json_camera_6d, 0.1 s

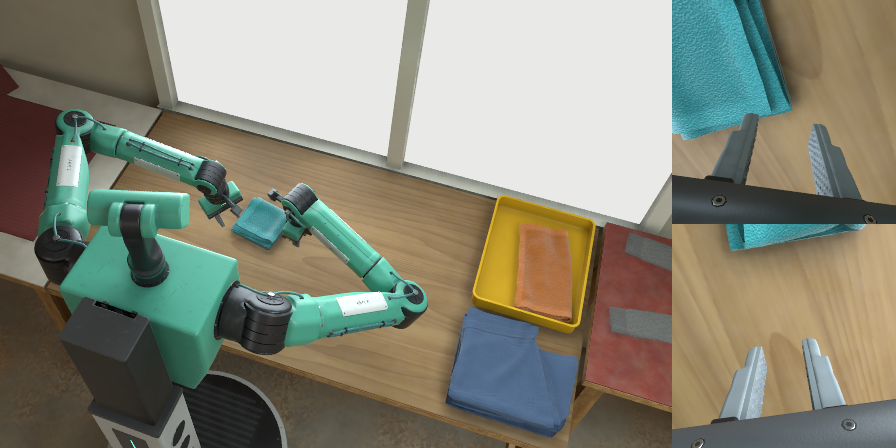R -102 38 2051, -4 46 89, 46 -78 43, 29. L -310 -18 2111, 12 51 85, -84 51 -19, 41. Base. Camera 1780, 3 -59 -81
{"right": {"position": [-0.102, 0.038, 2.051], "rotation": [-0.885, -0.429, 0.181, 0.463, -0.776, 0.427], "gripper": 0.029}, "left": {"position": [-0.310, -0.018, 2.111], "rotation": [0.533, 0.693, -0.485, -0.838, 0.511, -0.191], "gripper": 0.041}, "base": [0.000, 0.000, 0.000]}

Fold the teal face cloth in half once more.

{"right": {"position": [-0.102, 0.038, 2.051], "rotation": [-0.885, -0.429, 0.180, 0.463, -0.776, 0.427], "gripper": 0.029}, "left": {"position": [-0.304, -0.016, 2.124], "rotation": [0.418, 0.742, -0.524, -0.902, 0.407, -0.142], "gripper": 0.044}, "base": [0.000, 0.000, 0.000]}
